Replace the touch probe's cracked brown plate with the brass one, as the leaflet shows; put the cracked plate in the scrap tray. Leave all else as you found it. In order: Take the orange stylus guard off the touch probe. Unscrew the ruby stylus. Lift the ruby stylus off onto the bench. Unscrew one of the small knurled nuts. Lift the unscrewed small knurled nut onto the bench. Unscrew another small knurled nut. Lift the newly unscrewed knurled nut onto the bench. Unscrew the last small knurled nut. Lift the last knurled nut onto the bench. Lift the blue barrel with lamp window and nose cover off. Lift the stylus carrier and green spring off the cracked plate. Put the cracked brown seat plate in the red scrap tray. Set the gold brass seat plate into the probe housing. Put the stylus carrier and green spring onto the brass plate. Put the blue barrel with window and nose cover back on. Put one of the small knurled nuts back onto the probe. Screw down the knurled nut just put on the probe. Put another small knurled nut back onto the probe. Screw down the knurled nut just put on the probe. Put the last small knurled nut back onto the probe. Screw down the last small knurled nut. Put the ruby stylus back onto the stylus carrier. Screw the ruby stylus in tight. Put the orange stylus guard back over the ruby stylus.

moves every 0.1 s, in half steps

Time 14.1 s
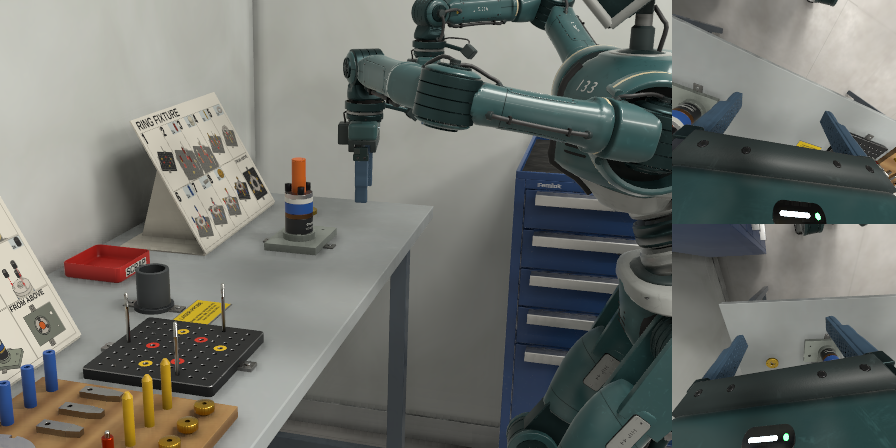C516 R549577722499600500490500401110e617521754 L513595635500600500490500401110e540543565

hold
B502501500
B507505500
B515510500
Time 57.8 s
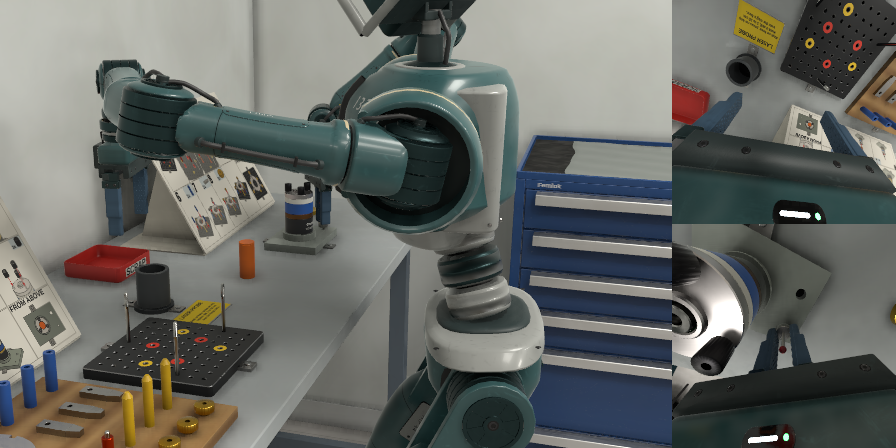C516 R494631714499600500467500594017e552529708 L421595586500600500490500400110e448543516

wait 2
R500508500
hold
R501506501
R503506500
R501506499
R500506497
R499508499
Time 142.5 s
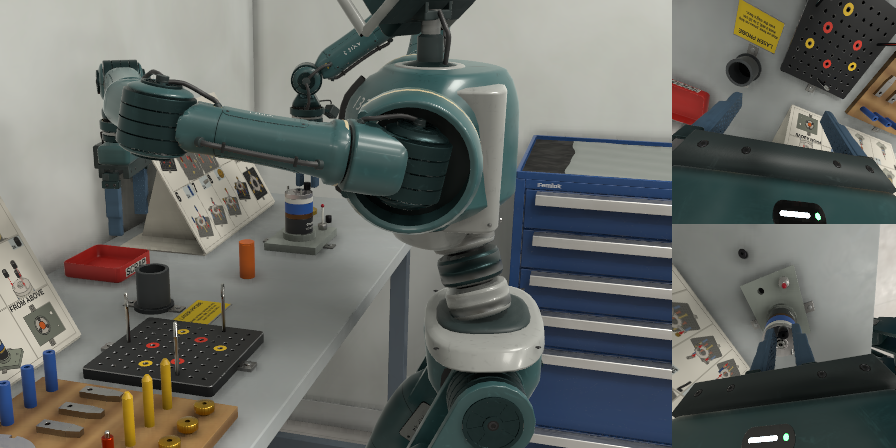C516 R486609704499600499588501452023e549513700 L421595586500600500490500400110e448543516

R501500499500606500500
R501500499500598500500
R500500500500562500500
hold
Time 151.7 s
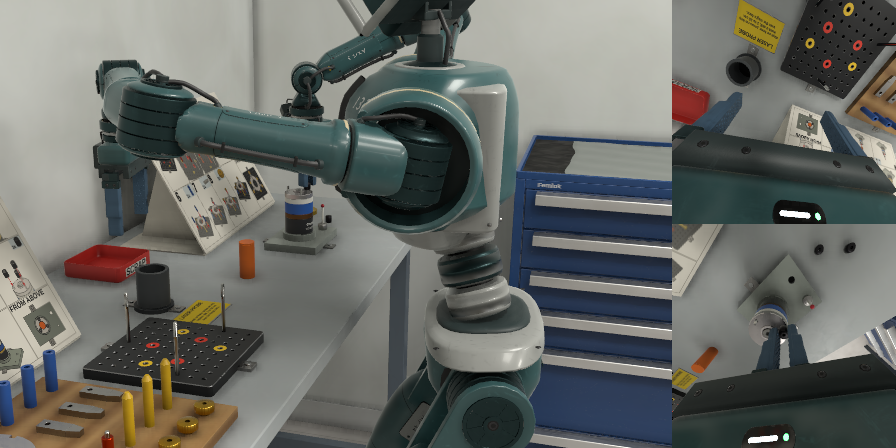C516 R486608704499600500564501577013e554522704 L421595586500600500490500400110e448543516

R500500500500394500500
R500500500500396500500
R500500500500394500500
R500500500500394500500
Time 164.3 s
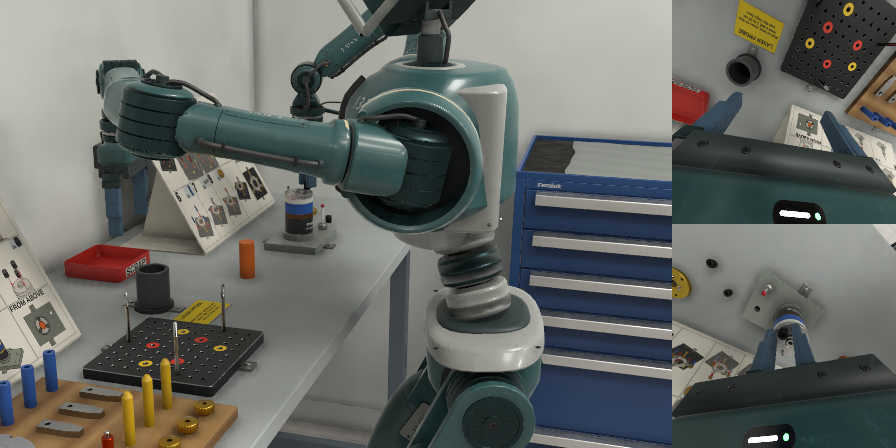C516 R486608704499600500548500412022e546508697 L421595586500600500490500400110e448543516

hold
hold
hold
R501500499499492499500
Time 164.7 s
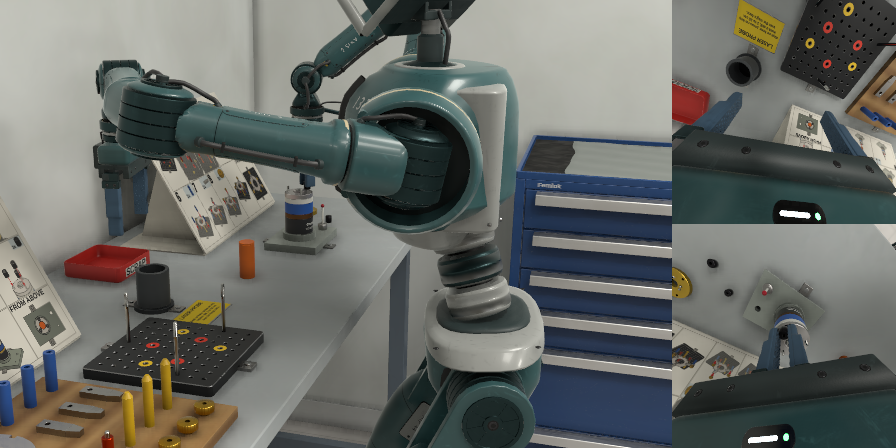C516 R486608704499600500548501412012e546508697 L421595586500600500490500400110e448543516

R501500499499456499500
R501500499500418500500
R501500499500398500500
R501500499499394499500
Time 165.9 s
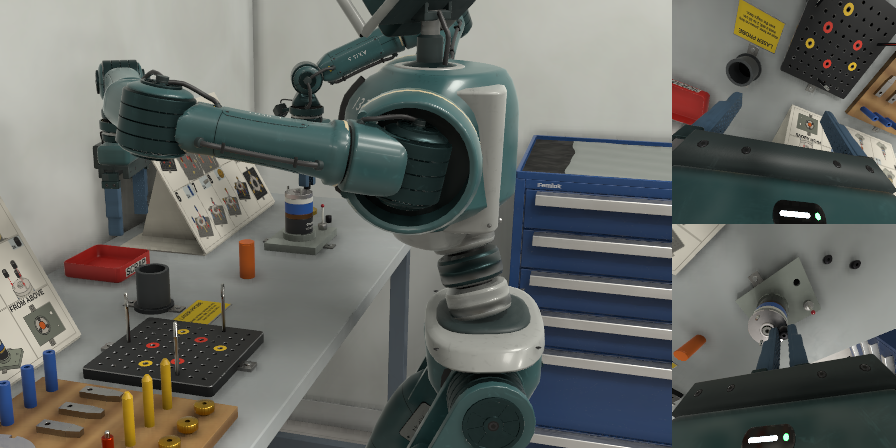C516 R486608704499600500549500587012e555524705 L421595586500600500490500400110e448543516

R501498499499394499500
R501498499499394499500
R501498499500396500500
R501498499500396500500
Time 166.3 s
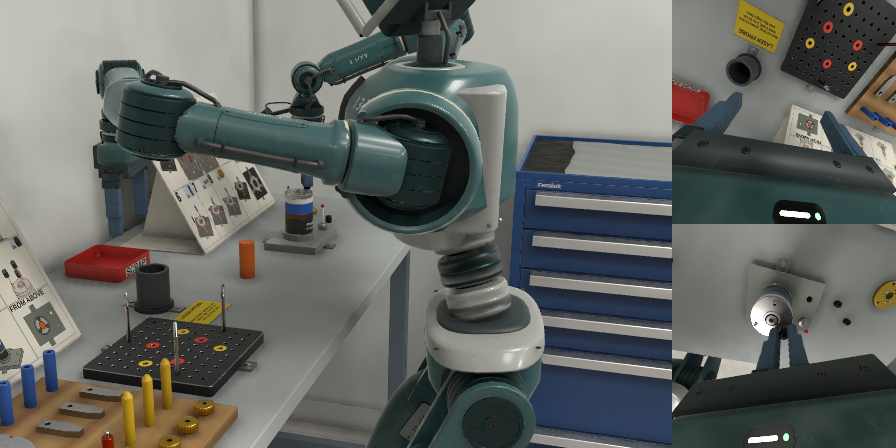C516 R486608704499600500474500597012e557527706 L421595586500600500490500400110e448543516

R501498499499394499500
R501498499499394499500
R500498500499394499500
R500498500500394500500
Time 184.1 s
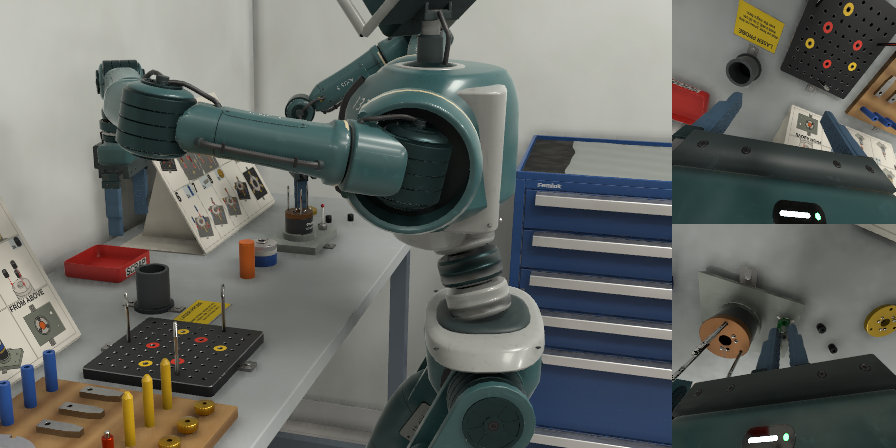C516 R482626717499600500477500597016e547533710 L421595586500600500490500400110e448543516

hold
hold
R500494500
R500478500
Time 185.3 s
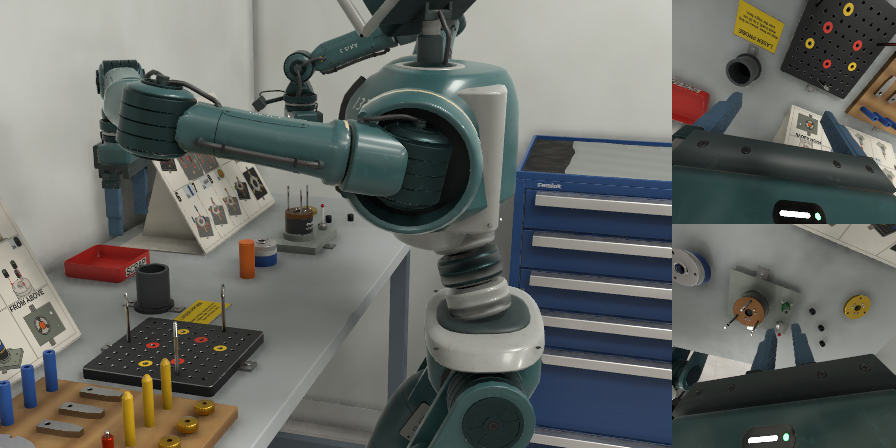C516 R482603716499600500474500597022e552524705 L421595586500600500490500400110e448543516

R500470463500490500540
R499484453500488500540
R499496450500488500540
R499506450500488500535
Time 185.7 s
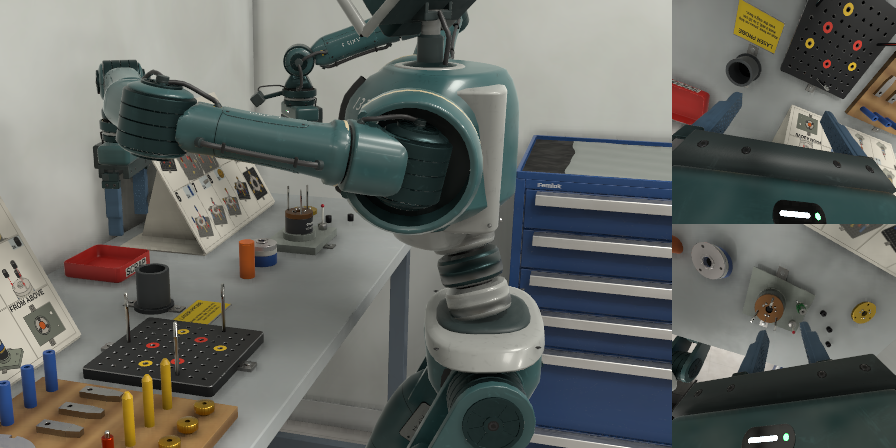C516 R482600706499600500466500594049e554521704 L421595586500600500490500400110e448543516

R500518455500488500500
R499536467500490500500
R497550480499492499500
R500558492
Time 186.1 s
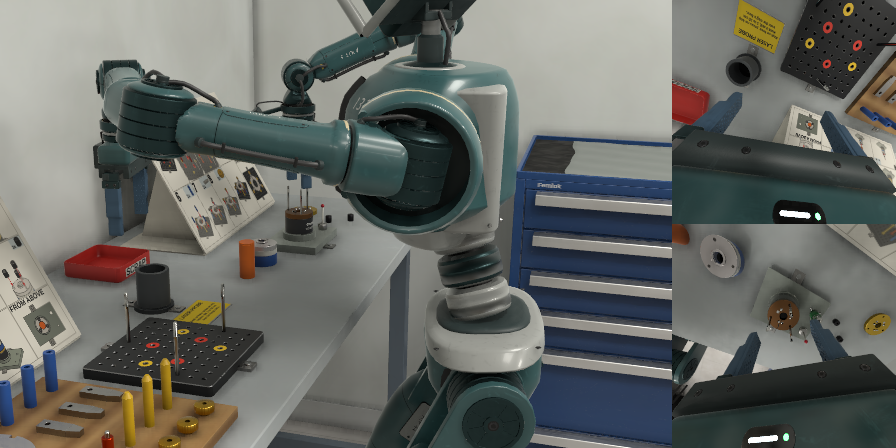C516 R482608700500600500460500591070e551523705 L421595586500600500490500400110e448543516

R500558497
R500558500
R500556500
R500546500
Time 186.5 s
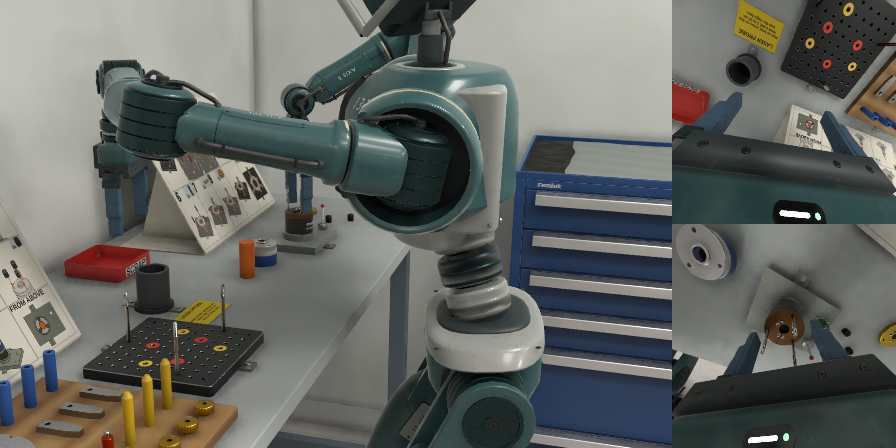C516 R482620700500600499460500591070e547529709 L421595586500600500490500400110e448543516

R500532500
R500514500
R500504500
R500500500
R500500500501500501460
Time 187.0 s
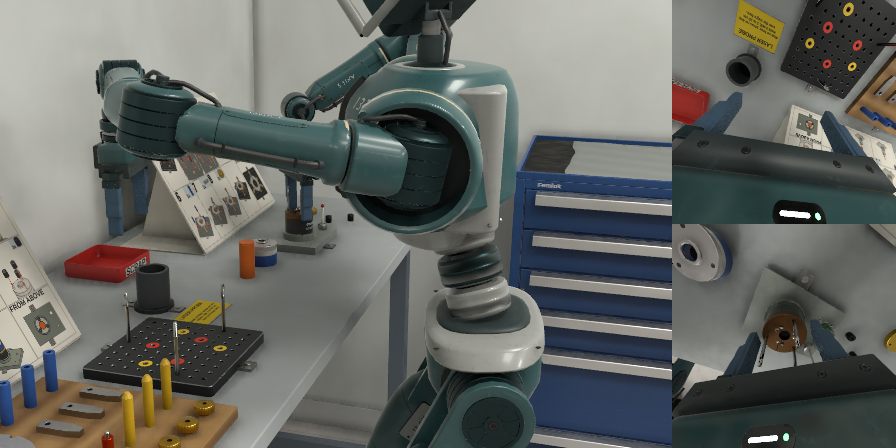C516 R482623700500600500460500592070e546531710 L421595586500600500490500400110e448543516

R500500500501500501460
R500500500500500500460
R500500500499500499460
R500500500500500500490
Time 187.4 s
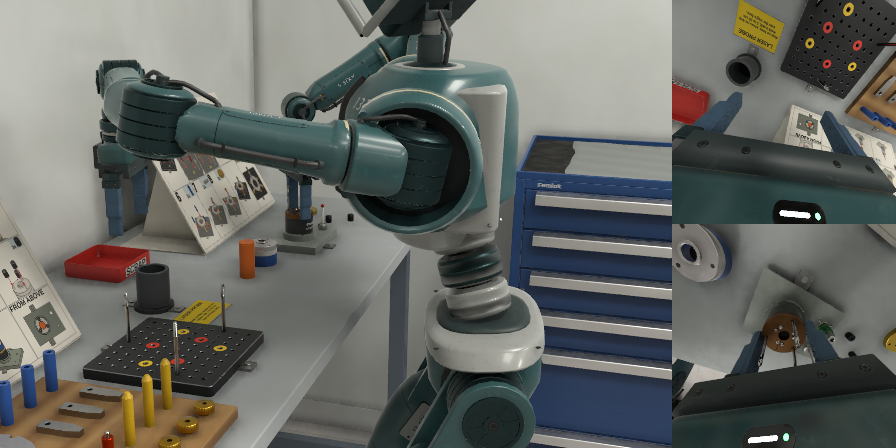C516 R482623700499600500460500592057e546531710 L421595586500600500490500400110e448543516

R500500500500500500490
R500500500500500500490
hold
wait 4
Re511522506
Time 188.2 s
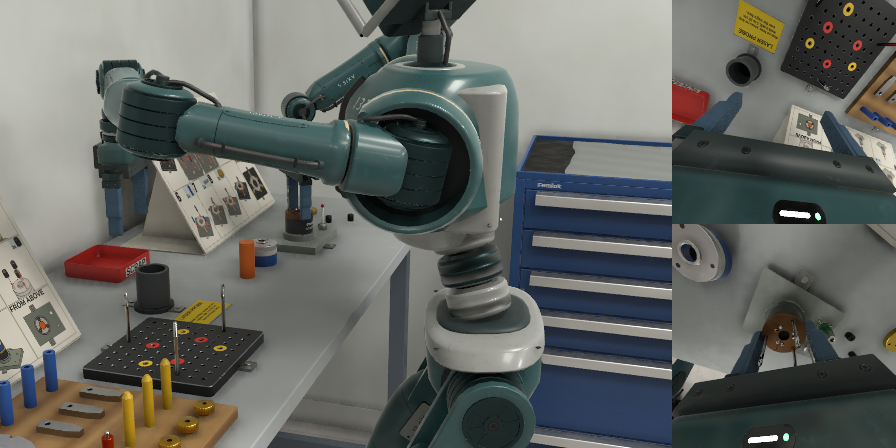C516 R482623700499600500460500592057e546531710 L421595586500600500490500400110e448543516

Re521538510
Re518540510
Re517538509
R499500499e513538507
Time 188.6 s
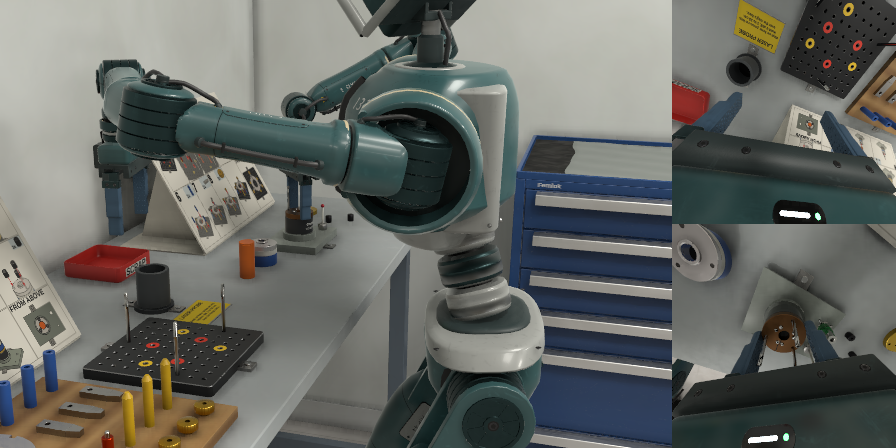C516 R482623700499600500460500592057e550538711 L421595586500600500490500400110e448543516

Re511534506
Re510530504
Re510530504
Re506528503
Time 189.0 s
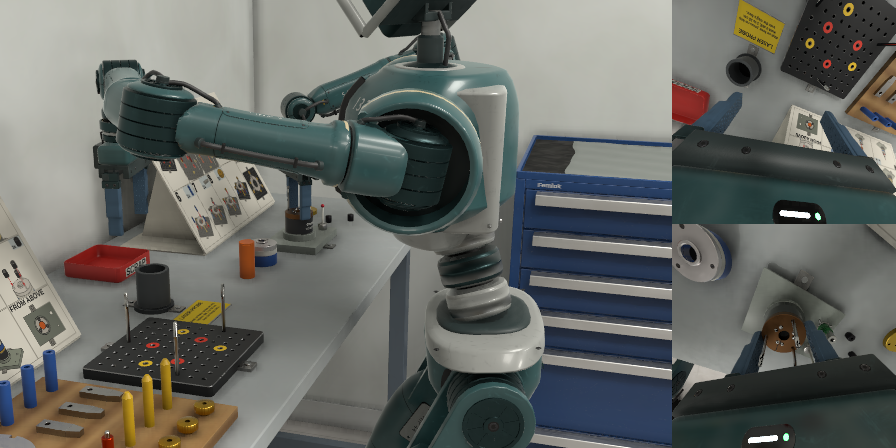C516 R482623700499600500460500592057e552545713 L421595586500600500490500400110e448543516

Re508526503
R500498500e507524501
Re507522501
hold
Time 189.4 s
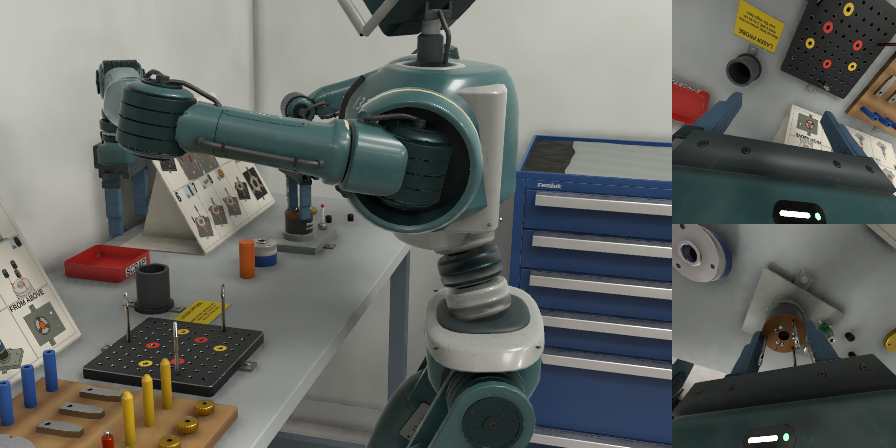C516 R482623700499600499460500592057e554550713 L421595586500600500490500400110e448543516

Re507520501
Re507524501
R497498500e501524501
Re501518501
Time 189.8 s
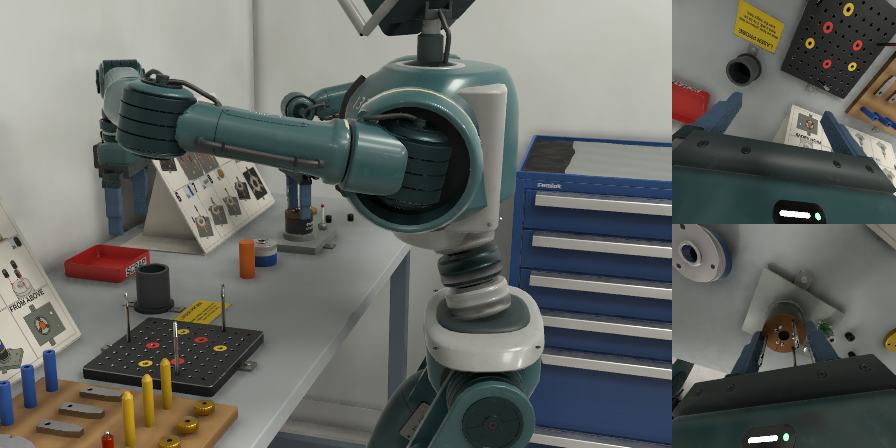C516 R482623700499600499460500592057e555555713 L421595586500600500490500400110e448543516

R500492500e504518501
R500476500
R500460500
R500448500
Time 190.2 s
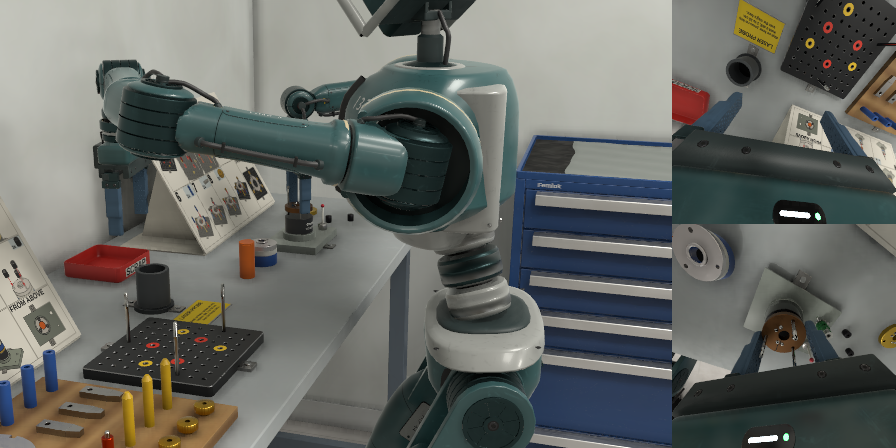C516 R482619700499600499460500592057e556557713 L421595586500600500490500400110e448543516

R500442500
R500440500
R497438500
R489436494500502500500
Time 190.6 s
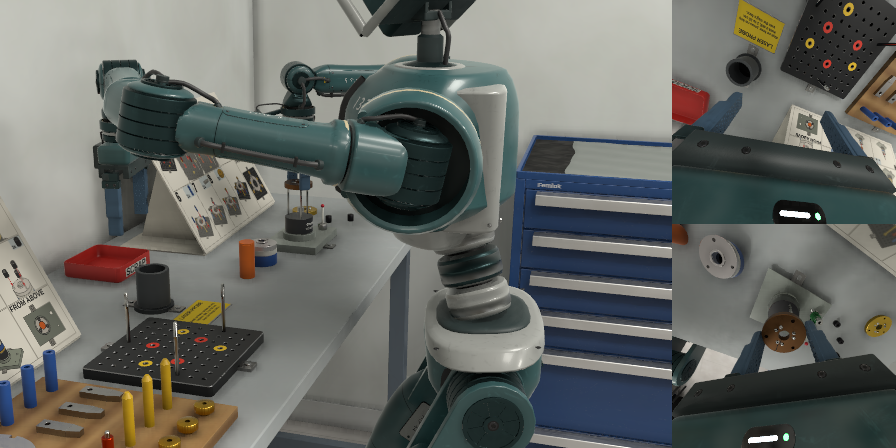C516 R482607700499600499460500592057e556557713 L421595586500600500490500400110e448543516

R472438486501504499500
R445454470501506499500
R423474458500506500500
R410490451500506500500
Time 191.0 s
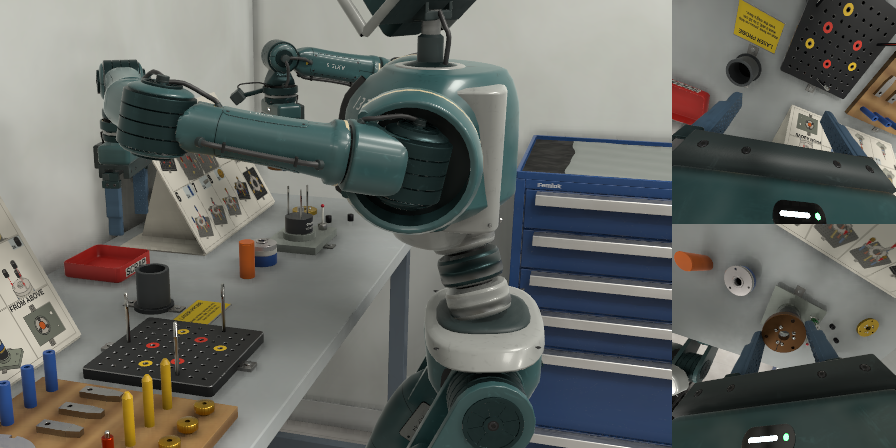C516 R472597694500600500463500593057e542557715 L421595586500600500490500400110e448543516

R404498448500506503500
R404502448500506503500e393494491 Le500500500
R404502448e395490482
R403500447501506501500e397490475
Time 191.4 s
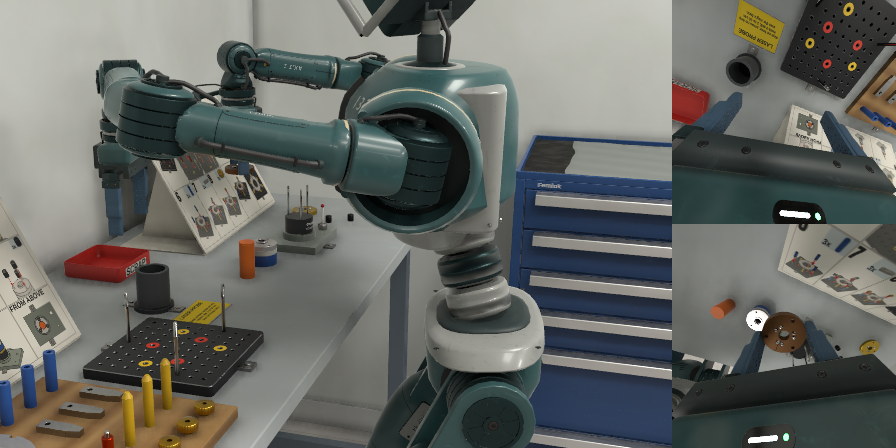C516 R451597684499600500467500594057e519556714 L421595586500600500490500400110e448543516

R406502447500506500500
R404502448500506500500
R404502448501506501500
R404502448500506503500
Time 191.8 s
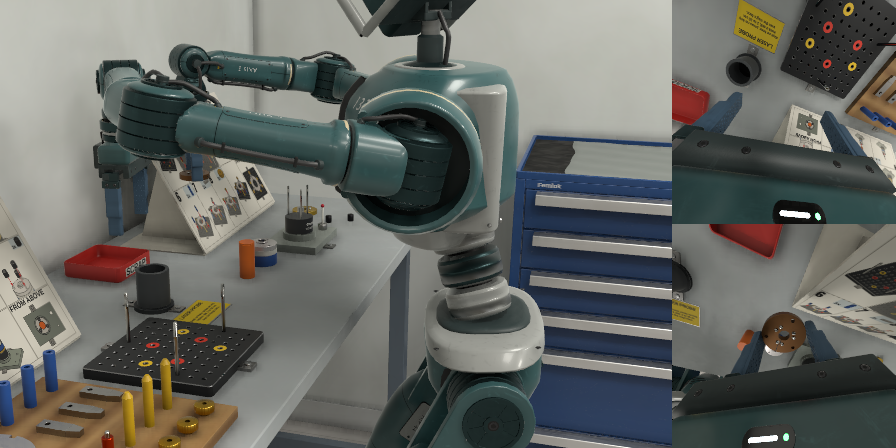C516 R431597673500600500471500596057e497555705 L421595586500600500490500400110e448543516

R404502448499504501500
R404504448499506501500
R406506450501506501500
R411516453501506501500
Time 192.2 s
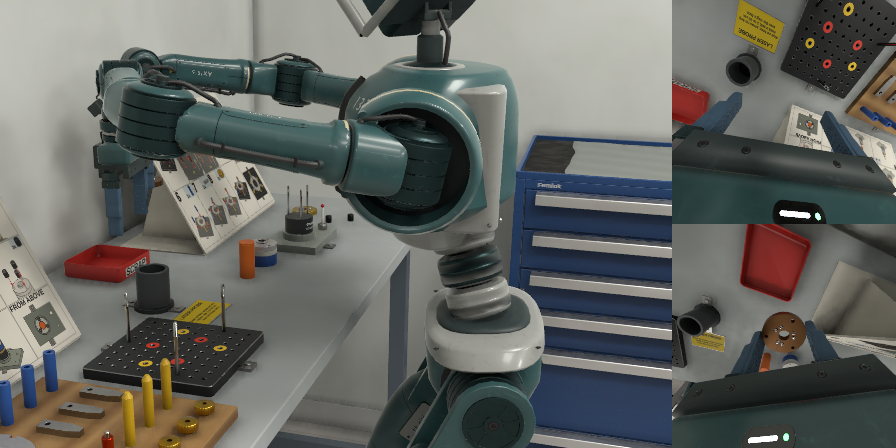C516 R410598662500600499475501597057e479555690 L421595586500600500490500400110e448543516

R423532458
R446558471500504503500
R469580486500506503500
R489594497500506500500
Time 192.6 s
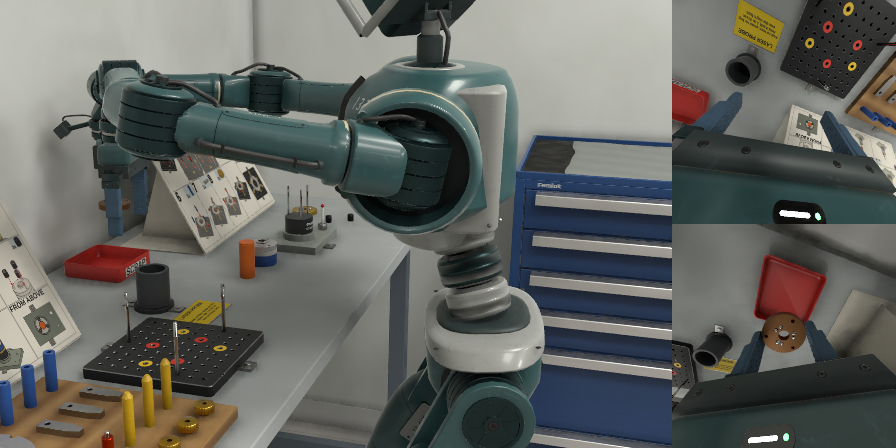C516 R398609655499600500479500598057e469559679 L421595586500600500490500400110e448543516

R499596501500506500500
R501578501499506501500
R501554501499506501500
R500524500
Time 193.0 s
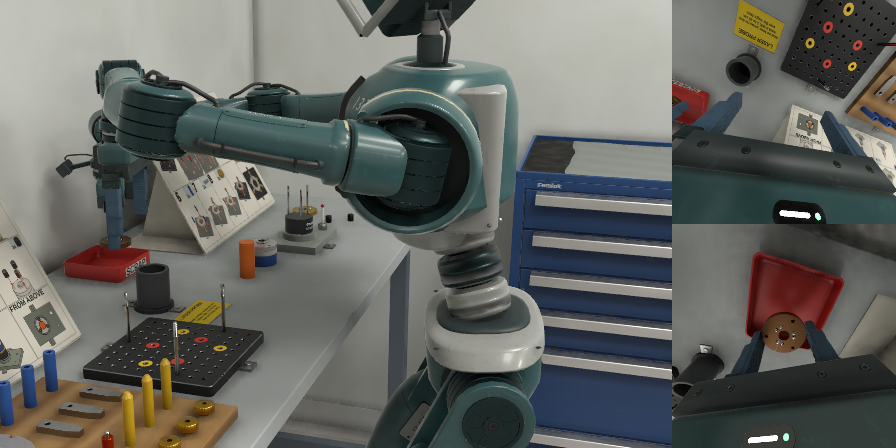C516 R398626655499600499483501599057e470567678 L421595586500600500490500400110e448543516

hold
R500498500
hold
R499498501500510500500
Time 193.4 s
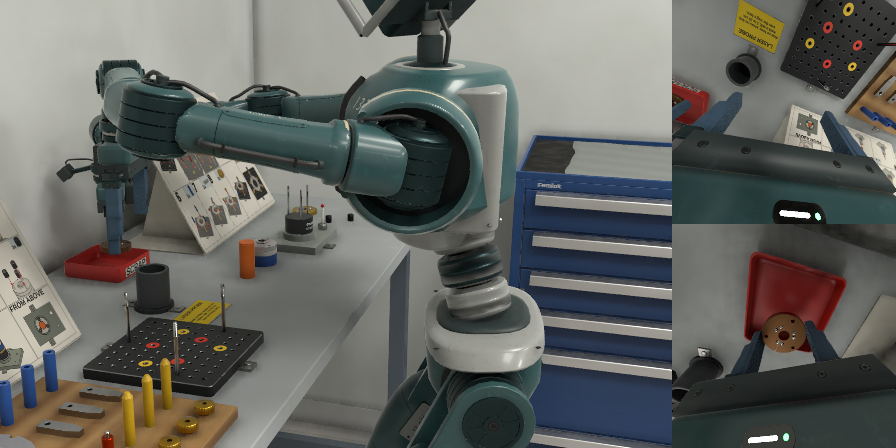C516 R398627655499600499484501599057e470567678 L421595586500600500490500400110e448543516

R491500506500540500500
R487506507500562500500
R491518506501556501500
R497528503501536501500
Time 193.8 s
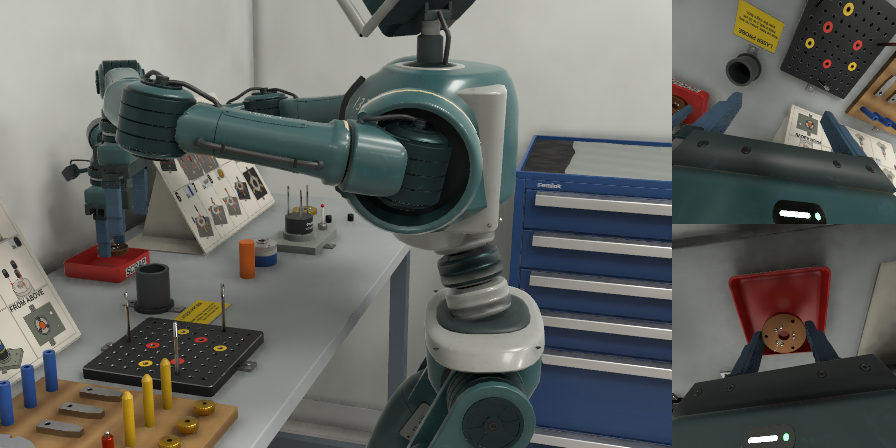C516 R396630656499600500521500598057e469568676 L421595586500600500490500400110e448543516

R500532500
R501532499500504500500
R501526499
R500520500
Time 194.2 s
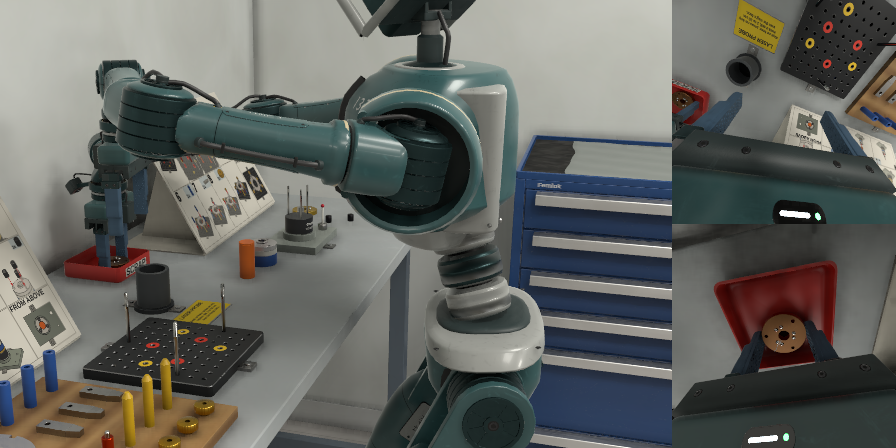C516 R396636656499600500525501597057e469571675 L421595586500600500490500400110e448543516

R500510500
R500504500500500500511
hold
hold
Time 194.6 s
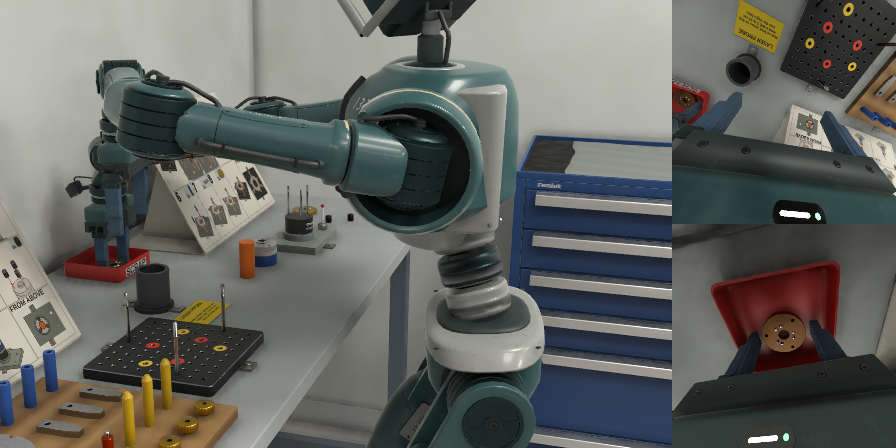C516 R396637656499600500525501597068e468572674 L421595586500600500490500400110e448543516

hold
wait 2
R500482500
R500464500
R500446500500502500500
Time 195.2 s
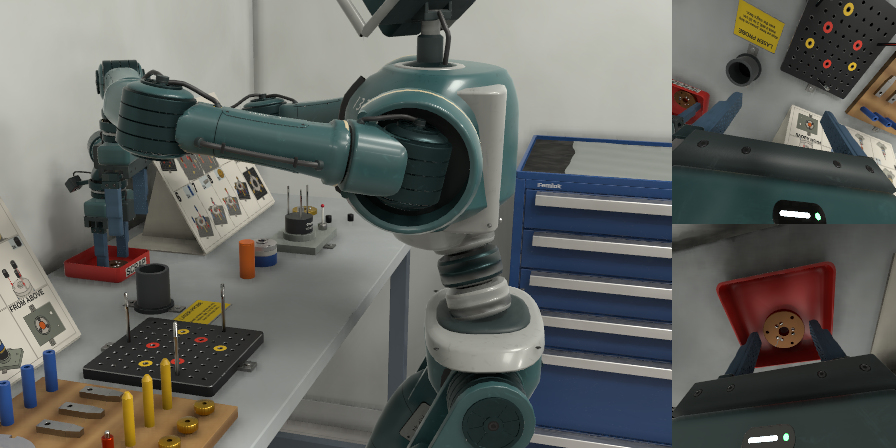C516 R396633656499600500525501597068e469570675 L421595586500600500490500400110e448543516

R501438501500504500500
R499420501500508500500
R500406500501512499504
R500396500501516499500
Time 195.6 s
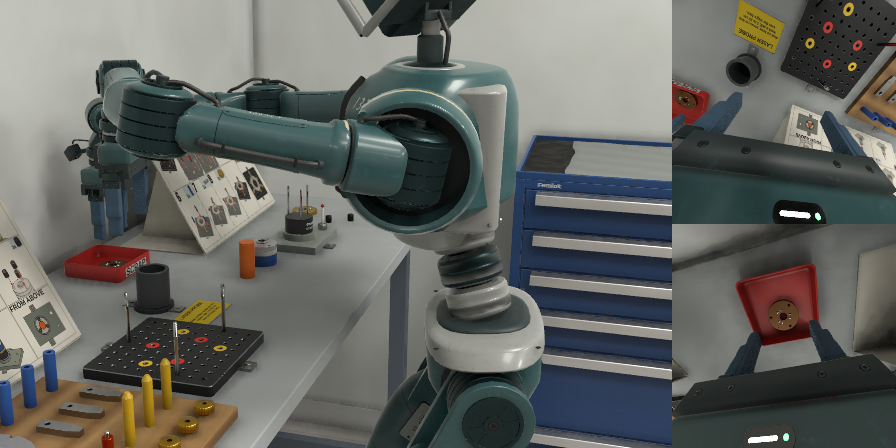C516 R396617656499600500530500595071e469563677 L421595586500600500490500400110e448543516

R501392501499516499500
R501392501499514499500
R501392501500514500500
R503396503500516500500
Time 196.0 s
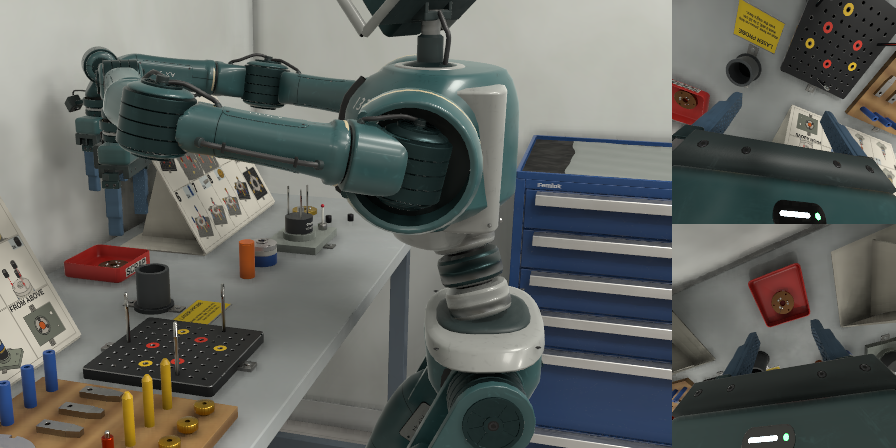C516 R396594657499600500541501591072e468552676 L421595586500600500490500400110e448543516

R508406509500516500500
R522430526500514500500
R538458547500514500500
R552488567500516500500
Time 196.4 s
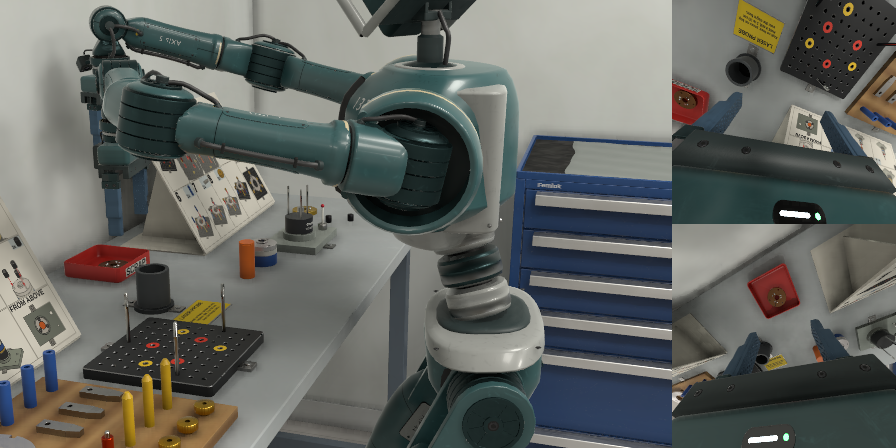C516 R401579662499600500551501586072e471545679 L421595586500600500490500400110e448543516

R563506578501516499500e557504578
R567516583501514499500
R569518581500514500500
R569518581499514499500
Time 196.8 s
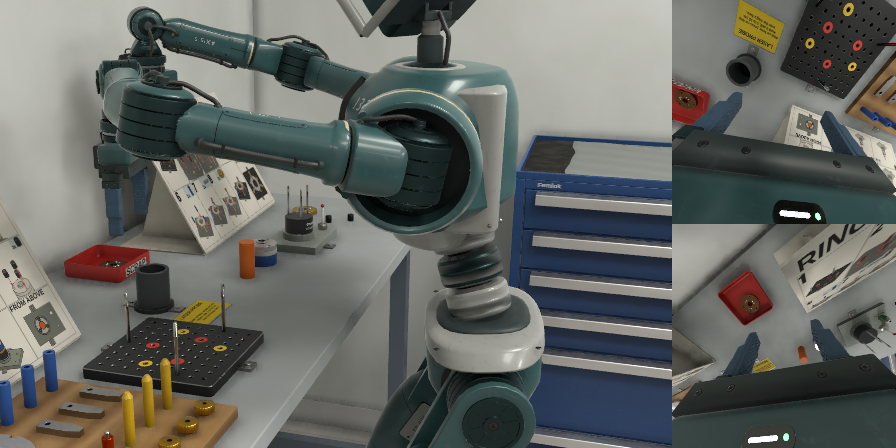C516 R415581678499600500560501580072e485548696 L421595586500600500490500400110e448543516

R567518583499514499500
R569518584499516499500
R569518584500516500500
R567518583500514500500
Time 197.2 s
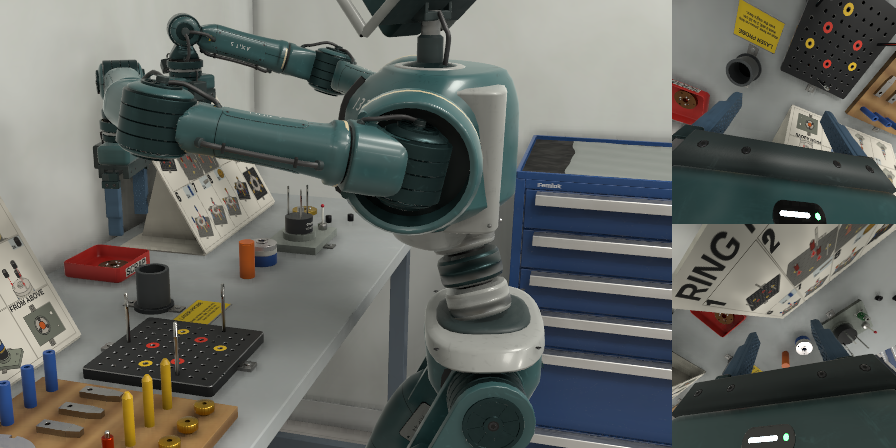C516 R430585696499600500569501573072e501551707 L421595586500600500490500400110e448543516

R569518581501514499500
R569518581500514497500
R570518583499514499500
R569518584500514500500
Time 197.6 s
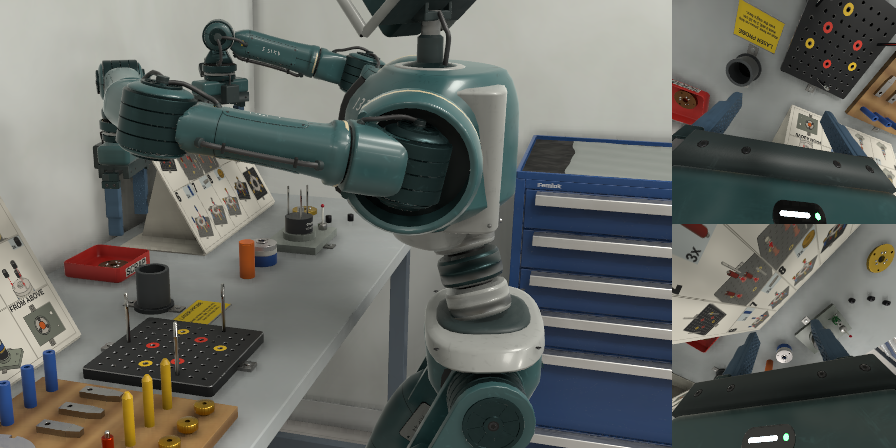C516 R444589713499600499576501565072e517554713 L421595586500600500490500400110e448543516

R567518583500516500500
R567518583501516499500
R569518581501514499500
R569516581500514500500
